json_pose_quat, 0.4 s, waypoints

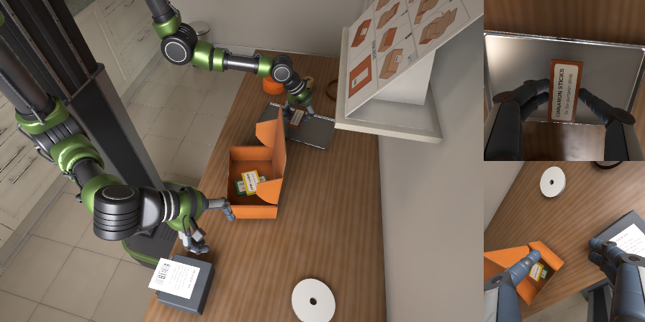R 472 -289 219, 41 10 -91, -52 -79 -32, 73, tips 0 -45 146, 12 44 146, -12 44 146. L 583 305 51, 2 14 -99, 99 -15 0, 40, tips 0 28 145, 12 -29 146, -12 -29 146. Base. Camera 623 -503 812, -20 57 -80, 96 28 -4
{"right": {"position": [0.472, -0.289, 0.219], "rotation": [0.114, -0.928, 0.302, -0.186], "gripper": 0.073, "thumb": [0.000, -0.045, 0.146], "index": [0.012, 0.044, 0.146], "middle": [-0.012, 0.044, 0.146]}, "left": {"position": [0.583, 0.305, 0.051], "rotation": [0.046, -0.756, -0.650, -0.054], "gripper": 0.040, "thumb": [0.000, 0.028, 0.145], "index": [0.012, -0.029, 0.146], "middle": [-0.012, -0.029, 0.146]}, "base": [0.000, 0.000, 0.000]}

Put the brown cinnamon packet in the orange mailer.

{"right": {"position": [0.471, -0.289, 0.219], "gripper": 0.072, "thumb": [0.000, -0.045, 0.145]}, "left": {"position": [0.473, 0.228, 0.112], "rotation": [0.037, -0.847, -0.527, -0.060], "gripper": 0.025, "thumb": [0.000, 0.018, 0.143], "index": [0.012, -0.020, 0.144], "middle": [-0.012, -0.020, 0.144]}}
